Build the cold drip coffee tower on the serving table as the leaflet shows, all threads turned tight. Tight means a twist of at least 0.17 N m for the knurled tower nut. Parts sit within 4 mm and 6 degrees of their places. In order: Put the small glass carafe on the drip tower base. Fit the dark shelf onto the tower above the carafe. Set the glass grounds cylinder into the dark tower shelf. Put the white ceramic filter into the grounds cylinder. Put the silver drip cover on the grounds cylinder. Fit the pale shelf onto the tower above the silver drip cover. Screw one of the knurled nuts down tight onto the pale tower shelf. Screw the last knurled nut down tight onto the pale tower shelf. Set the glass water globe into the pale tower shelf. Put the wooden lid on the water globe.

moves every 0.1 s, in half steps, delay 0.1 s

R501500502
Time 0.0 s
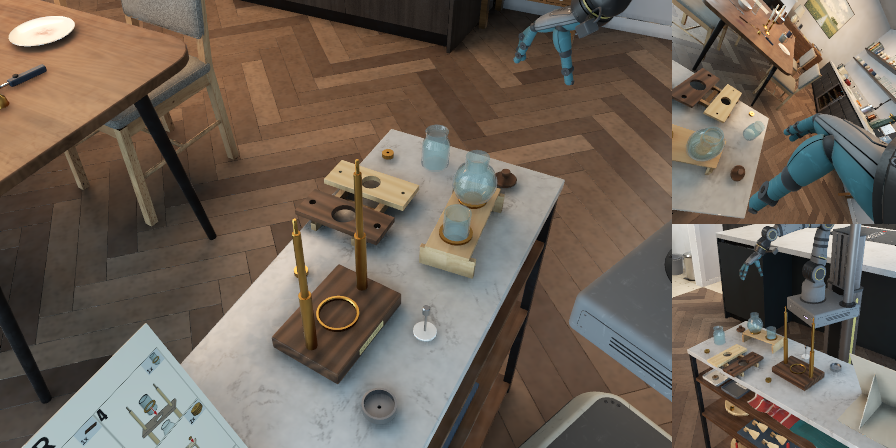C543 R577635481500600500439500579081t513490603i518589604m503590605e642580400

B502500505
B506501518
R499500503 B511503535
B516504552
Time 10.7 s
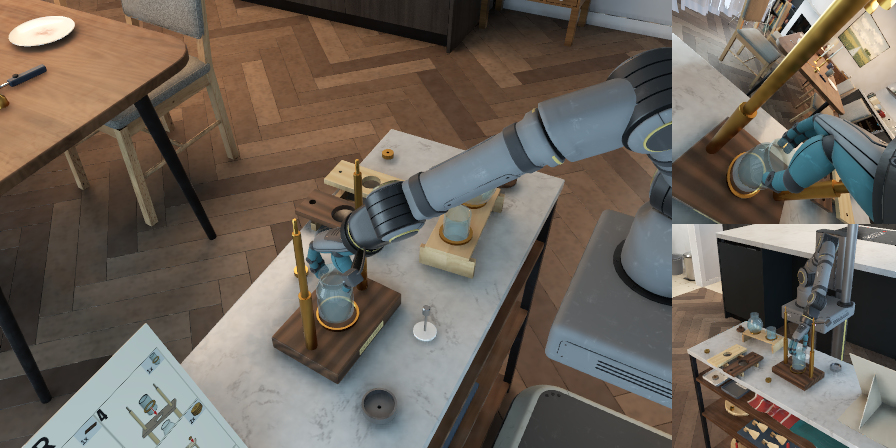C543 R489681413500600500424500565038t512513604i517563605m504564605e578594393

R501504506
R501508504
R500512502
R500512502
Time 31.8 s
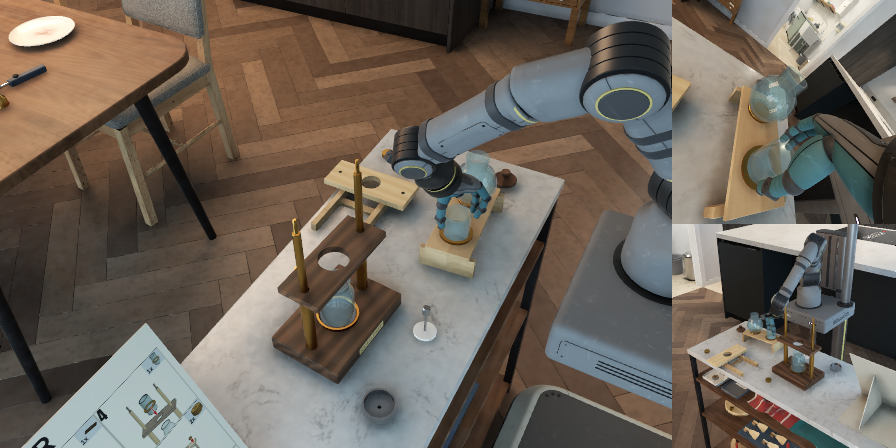C543 R543689452500600500589500546056t513503604i517573605m503570605e574594406

Rm500495500
Ri500495500m500495500
Ri500495500m500495500
Ri500495500m500495500
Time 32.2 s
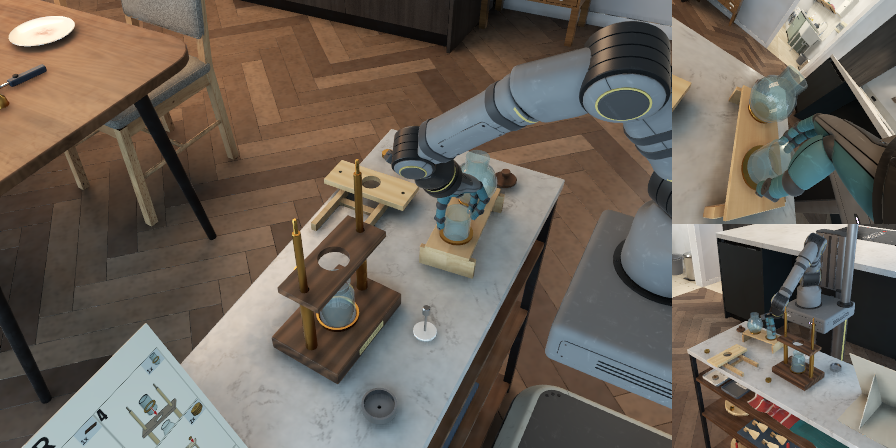C543 R543689452500600500589500546051t513503604i517567605m504564605e574594406

Ri500495500m500500499
Ri500495500m500502500
Ri500495500
Rt500505500i500499500m500498500
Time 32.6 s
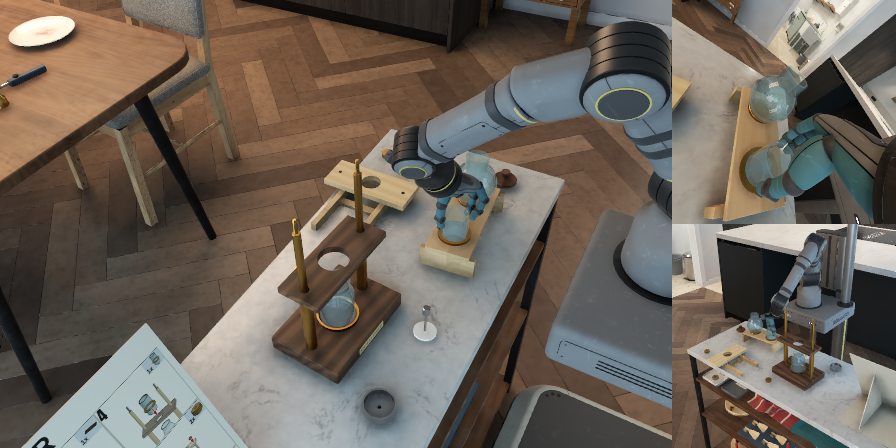C543 R543689453500600500589500546048t513502604i517561605m504563605e574594406

Rt500513500i500495499m500495499
Rt501520499i500491497m500493498
Rt501521498i500488497m500493498
R500498502t501522497i500485496m500492498
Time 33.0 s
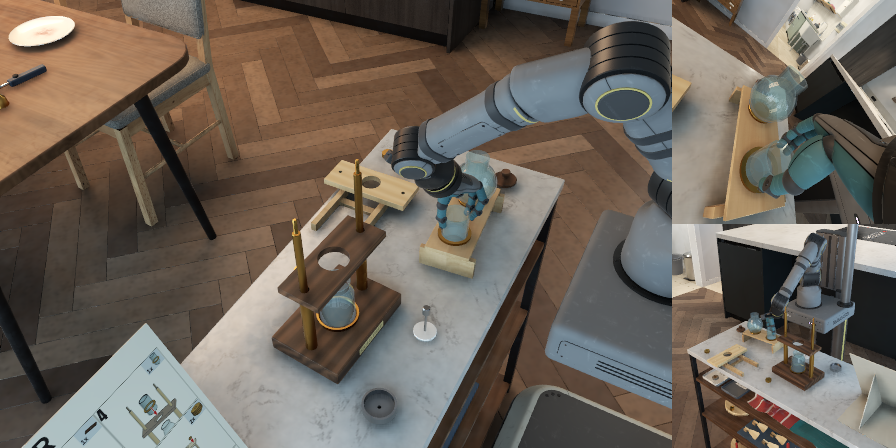C543 R543689452500600500589500546041t513507605i518561605m503560605e574594406

R500486502
R500468502
R500440502t502521497
R498416500500498500500
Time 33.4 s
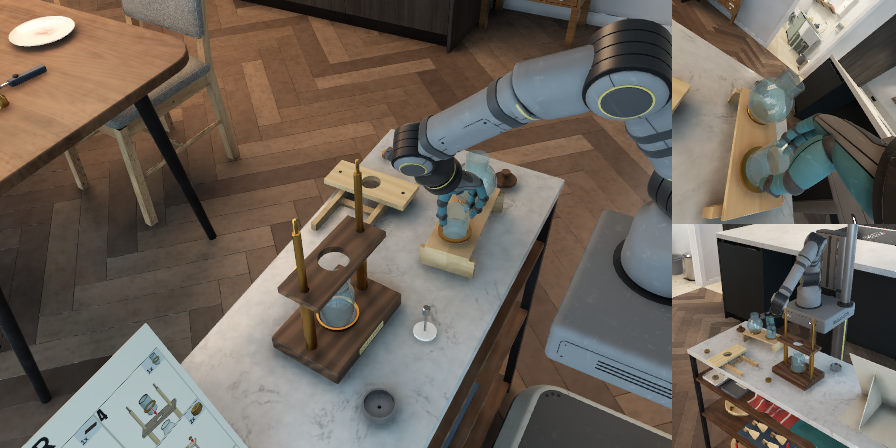C543 R543685452500600500589500546040t512507604i518560605m503559605e576592406

R492392490500490500500
R480378476500478500500
R465376454500464500500
R451380437500452500500
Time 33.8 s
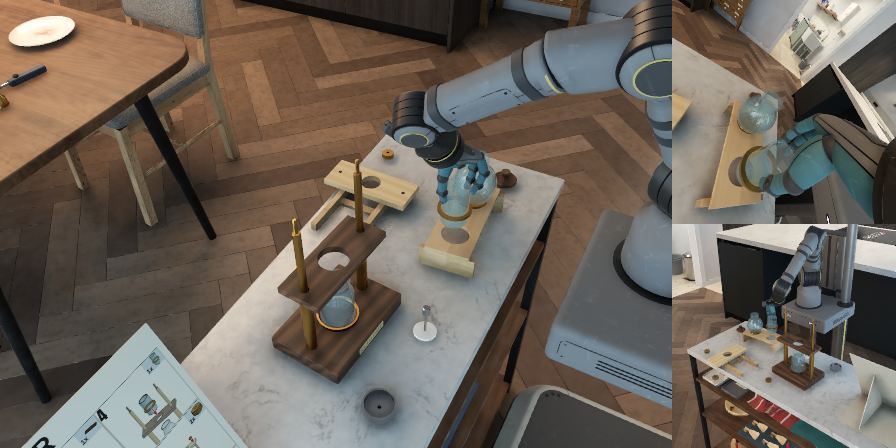C543 R541670450500600500585500552040t513507604i518560605m503559605e583588407

R440390421500442500500
R429400411500434500500
R424408404500430500500
R421416401500426500500
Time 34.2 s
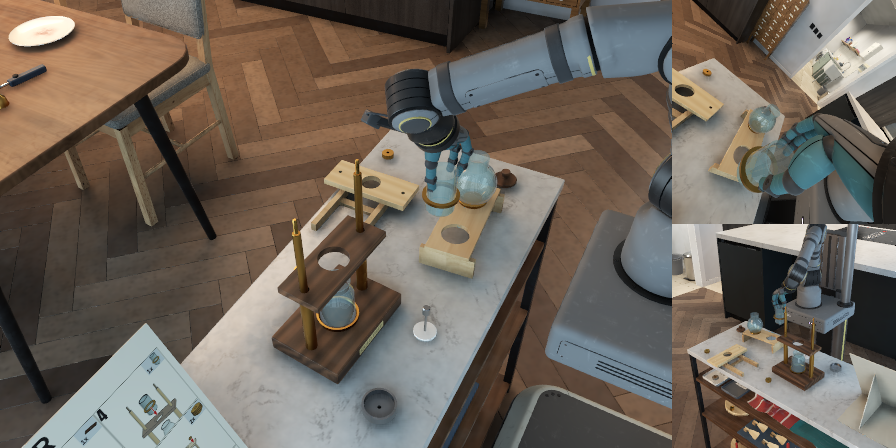C543 R532653438500600500565500576040t513507604i518560605m503559605e591584406

R417422402500422500500
R413428402500420500500
R404438408500418500500
R394450417500420500500
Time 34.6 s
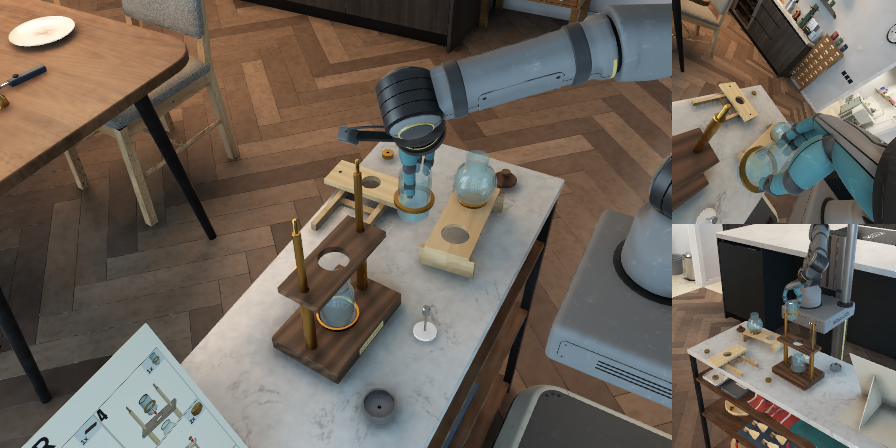C543 R517640421500600500524500597040t513507604i518560605m503559605e591584402

R380476438500422500500
R373506460500426500500
R377542490500434500500
R393568509498444500500
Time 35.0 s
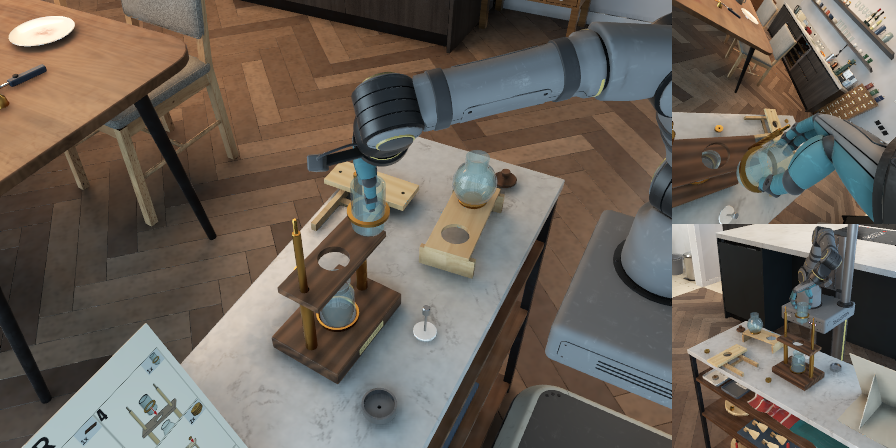C543 R498638412501600501483500599040t513507604i518560605m503559605e582589399

R428574516498460502500
R460566515498476502500
R484544510
hold
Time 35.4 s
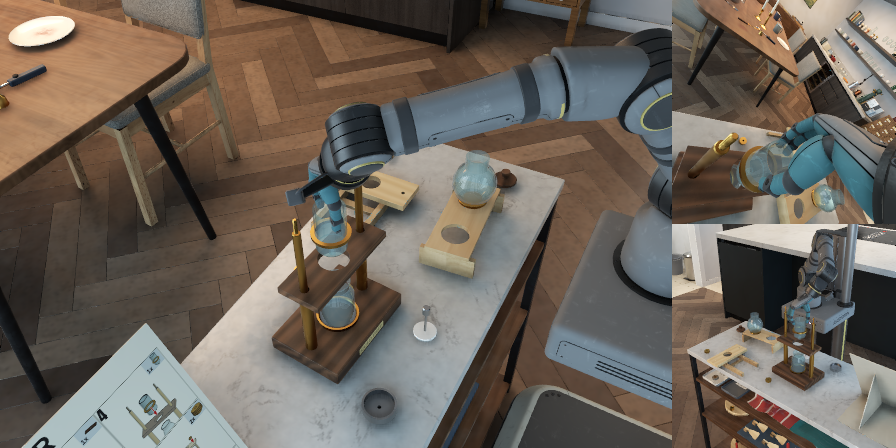C543 R489649414501600500466500594040t513507604i518560605m503559605e578593399

hold
hold
hold
hold
R503498503
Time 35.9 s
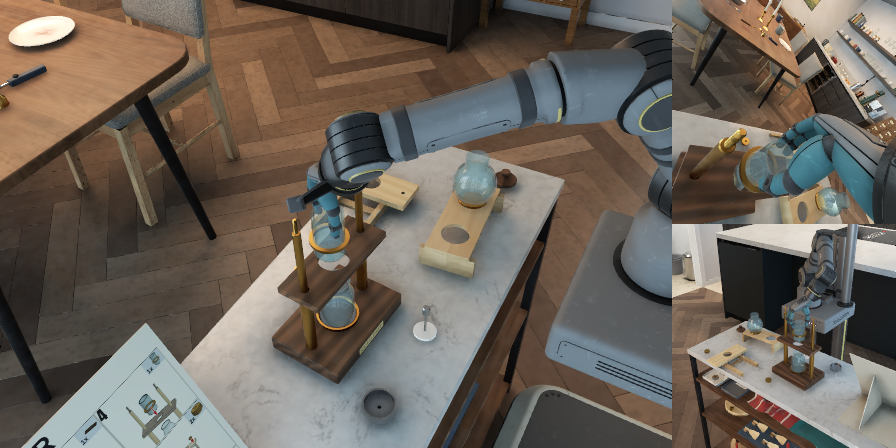C543 R488650414500600500466500594040t513507604i518560605m503559605e577593398

R506498507498500500500
R508502507
R508506507
R505510505
R503512503
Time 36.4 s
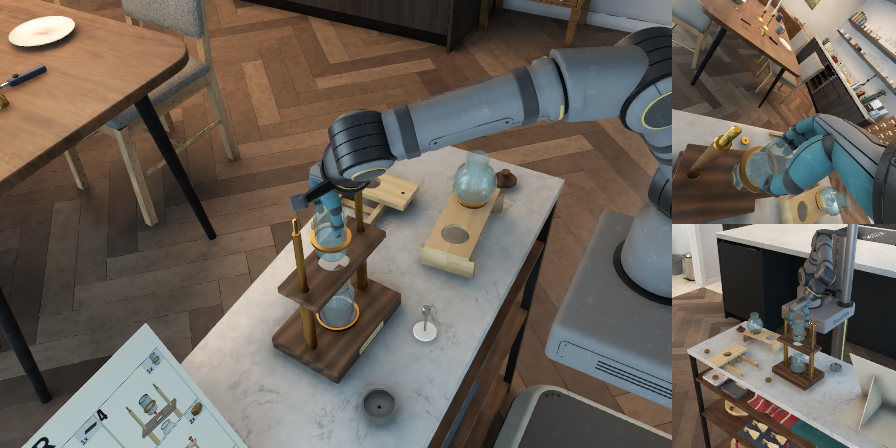C543 R489651415500600499466500594040t513507604i518560605m503559605e578592399

R500514502
R500514502
R500514502
R500512502
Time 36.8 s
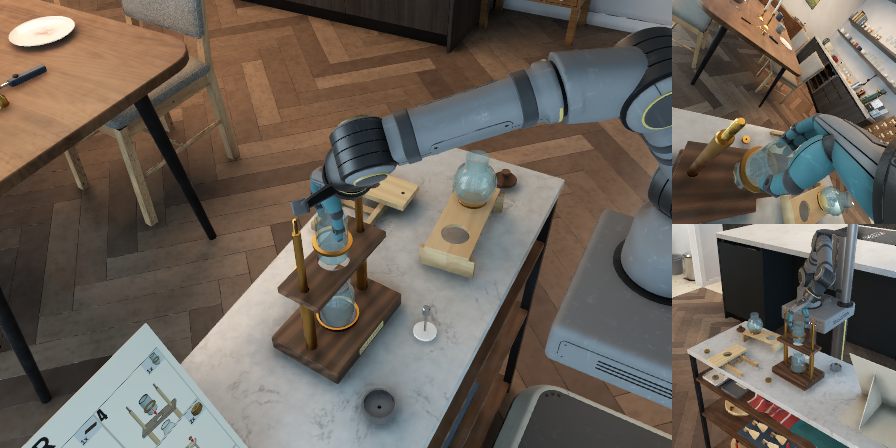C543 R489653415500600500466500594040t513507604i518560605m503559605e578592399

R500510502
R500506502t503521497
R500504502
hold
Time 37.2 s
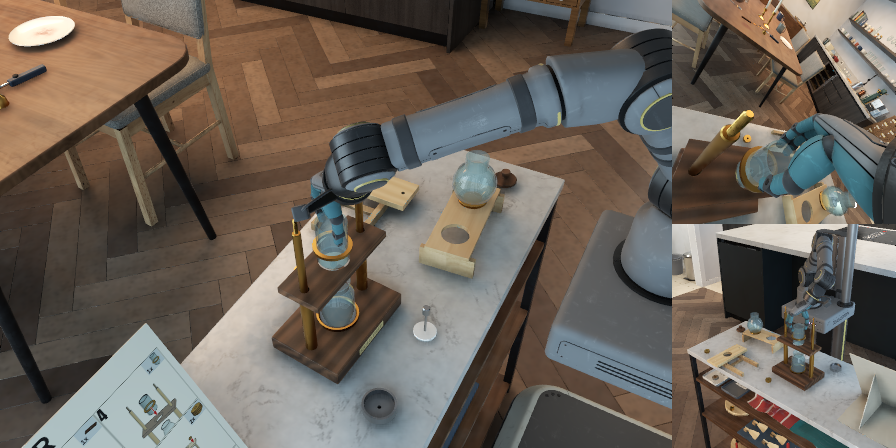C543 R489655415500600499466500594040t513507605i518560605m503559605e578592398

R500502502
R500504502
hold
R503504503
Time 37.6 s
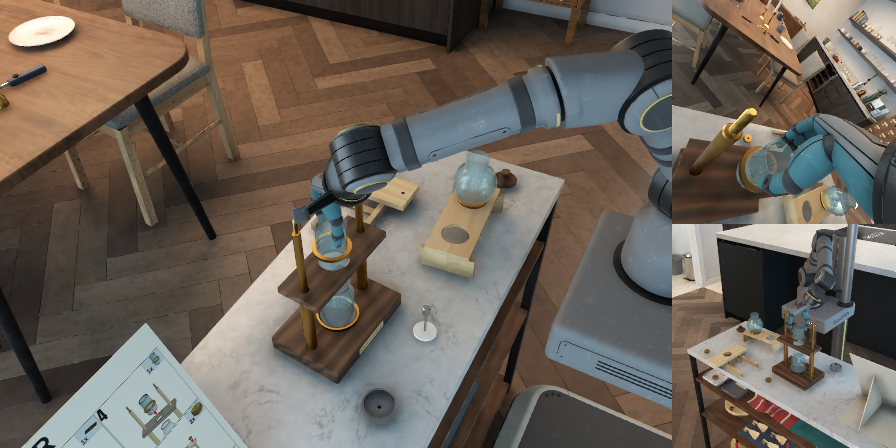C543 R489656415500600499466501594040t514507605i518560605m503559605e578593398

R503504503
R502504502
R500506502t500521497m501493498
R500508502
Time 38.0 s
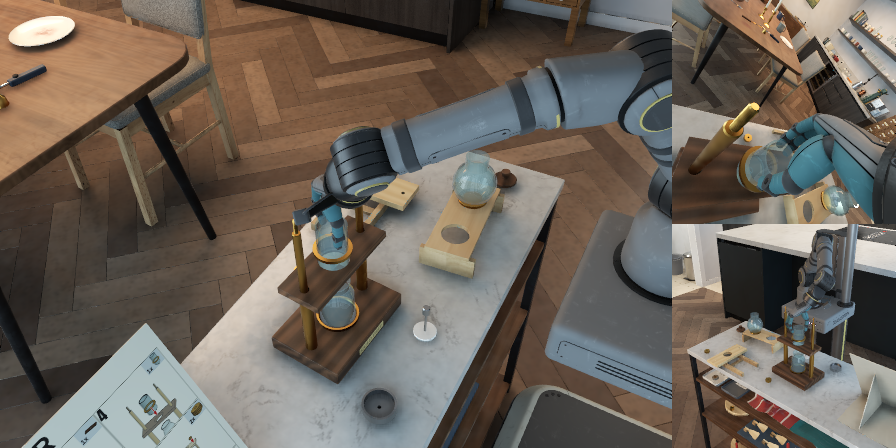C543 R489656415500600499466500594040t514507605i518560605m503559605e578593398

R500510502
R500512502
R500512502
R500512502
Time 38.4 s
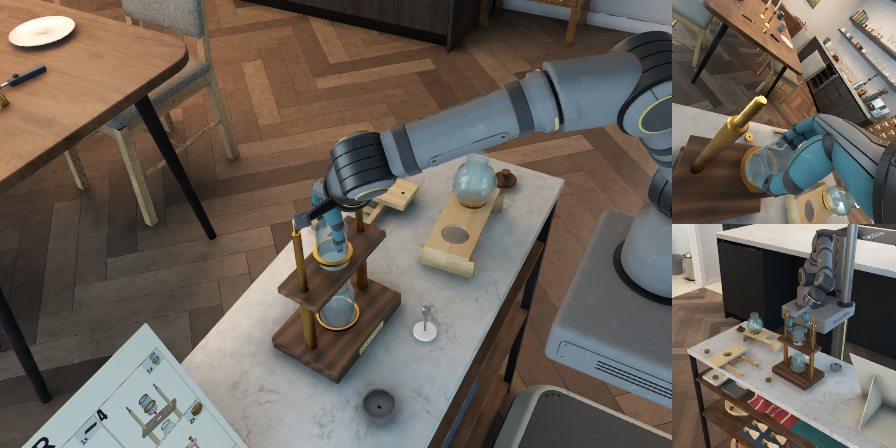C543 R489658415500600499466501594040t513507604i518560605m504559605e577593398

R500512502
R500512502
R500512502
hold
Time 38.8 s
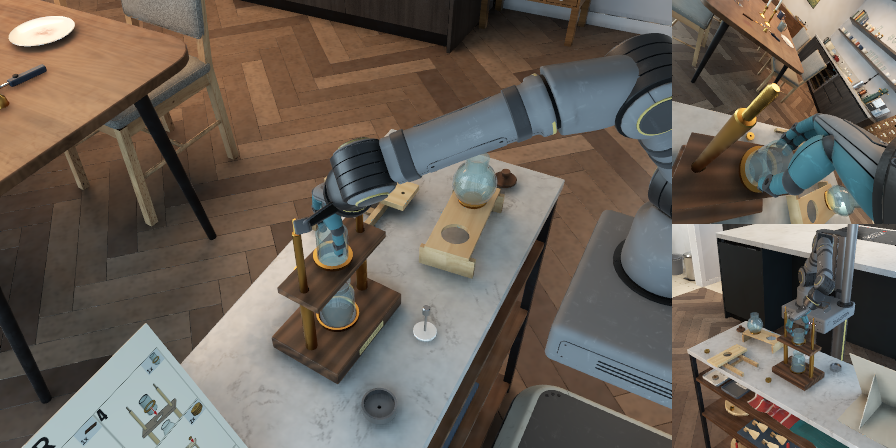C543 R489660415500600500466500594040t513507604i518560605m504559605e577593398

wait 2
Rt501516499i499489498m500495499
R500498502t500506500i499496500m500498500
Rt500499500i500501500m500501500
R500494502t500499500i500501500m500501500
R500480502t500499500i500502500m500502500
